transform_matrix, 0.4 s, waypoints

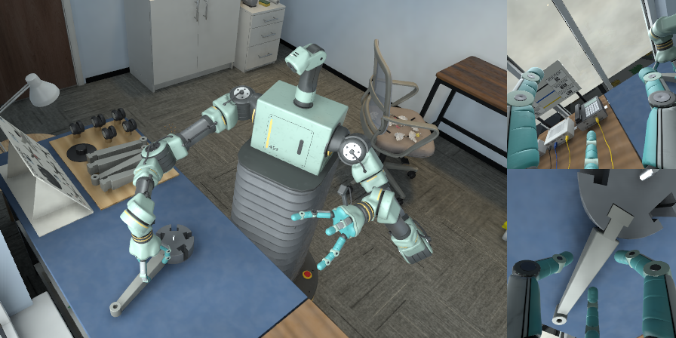R 609 -193 52, -7 6 -100, 6 100 6, 72, tips 0 -39 146, 38 25 147, -40 26 147. L 477 250 366, 88 -47 -8, -47 -88 -4, 142, tips 0 82 147, 71 -41 147, -71 -41 147. Base. Camera 1186 342 1172, -69 -29 -66, -48 87 12
right matrix: -0.996 0.059 -0.069 0.609 0.055 0.997 0.063 -0.193 0.072 0.059 -0.996 0.052; gripper: 0.072; thumb: 0.000 -0.039 0.146; index: 0.038 0.025 0.147; middle: -0.040 0.026 0.147
left matrix: 0.050 -0.473 0.880 0.477 -0.069 -0.880 -0.469 0.250 0.996 -0.037 -0.077 0.366; gripper: 0.142; thumb: 0.000 0.082 0.147; index: 0.071 -0.041 0.147; middle: -0.071 -0.041 0.147
base: 0.000 0.000 0.000

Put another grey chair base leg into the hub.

right matrix: -0.996 0.059 -0.069 0.602 0.054 0.997 0.063 -0.193 0.072 0.059 -0.996 0.088; gripper: 0.058; thumb: 0.000 -0.037 0.147; index: 0.031 0.018 0.147; middle: -0.032 0.019 0.147
